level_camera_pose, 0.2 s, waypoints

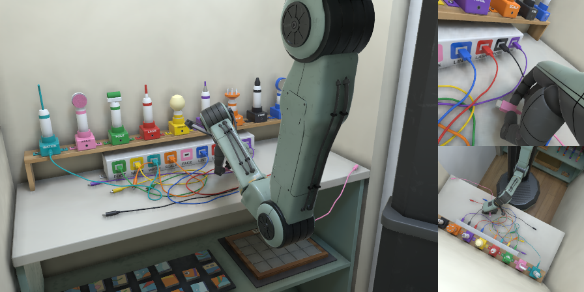R 12 507 1120, -15 98 12, 61 -1 80, 1, tips 22 41 127, 24 70 130, 8 52 78, -13 50 70. Base. Camera 533, -1 35 94, 100 2 0
R503627530485598512561499580001t500500500i500500500m500500500r500500500 B500500500

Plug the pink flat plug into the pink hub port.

R503621529485598512560500580000t502509496i502491495m500501498r500501498
